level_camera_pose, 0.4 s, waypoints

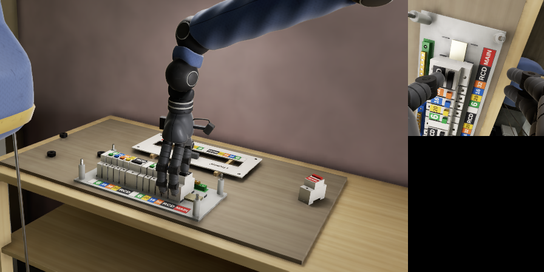R -29 500 1092, 1 100 6, -28 6 -96, 96, tips 0 -61 176, 15 57 178, -15 57 179. Base. Camera 598, 3 33 94, 100 -8 0
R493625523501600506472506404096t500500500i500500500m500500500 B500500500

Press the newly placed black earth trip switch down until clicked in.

R493629522499600499471499404081t500507501
